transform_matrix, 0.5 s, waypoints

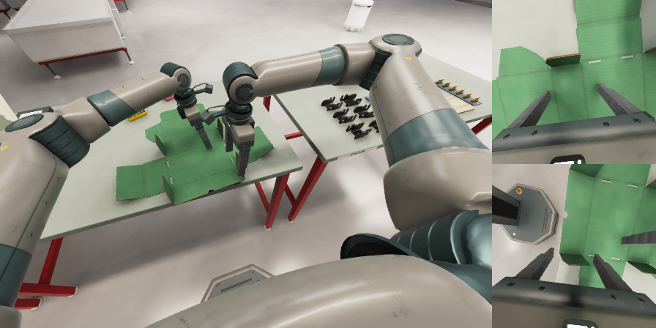R 494 -109 91, 0 10 -99, 100 8 1, 100. L 708 -35 31, 2 -15 -99, -100 -9 0, 120. Base. Camera 128 -26 552, 58 -19 -79, -32 -95 0
right matrix: -0.082 0.997 -0.003 0.494 0.991 0.082 0.102 -0.109 0.102 0.006 -0.995 0.091; gripper: 0.100
left matrix: 0.088 -0.996 0.017 0.708 -0.984 -0.090 -0.155 -0.035 0.155 -0.003 -0.988 0.031; gripper: 0.120
base: 0.000 0.000 0.000

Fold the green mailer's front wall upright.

right matrix: -0.076 0.997 -0.034 0.476 0.881 0.083 0.466 0.021 0.467 0.005 -0.884 0.027; gripper: 0.102
left matrix: 0.084 -0.996 -0.002 0.699 -0.996 -0.084 -0.001 0.074 0.001 0.002 -1.000 0.023
